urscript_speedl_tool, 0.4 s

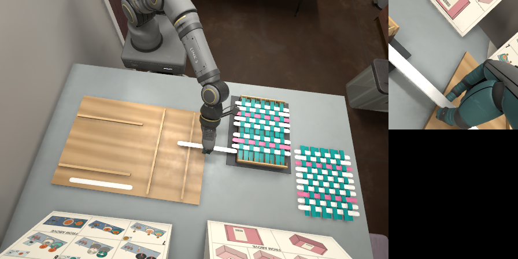R 77 648 161, 0 100 -1, -15 -1 -99, 5, tips 13 27 105, 13 52 106, 6 37 61. Base. Camera 690, 4 94 33, 100 -5 0

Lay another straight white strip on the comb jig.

speedl(in_tool([0.040, 0.001, 0.008, 0.02, -0.01, -0.02]), a=5)
rq_move(247)
set_thumb([0.000, 0.000, 0.000])
set_index([0.000, 0.000, 0.000])
set_middle([0.000, 0.000, 0.000])
set_base([0.000, 0.000, 0.000])
